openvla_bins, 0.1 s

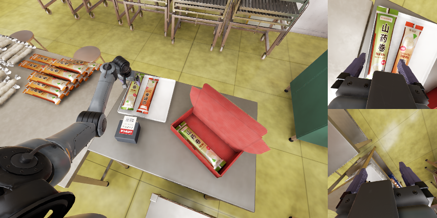R 537 492 476, 0 51 86, 73 59 -35, 94. L -212 -174 962, 4 28 96, 99 14 -8, 94. Base. Head 43 60. Camera 1667, 0 -51 -86

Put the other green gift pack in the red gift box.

128 128 128 128 128 128 255 127 127 129 128 128 128 254 128 128 128 128 128
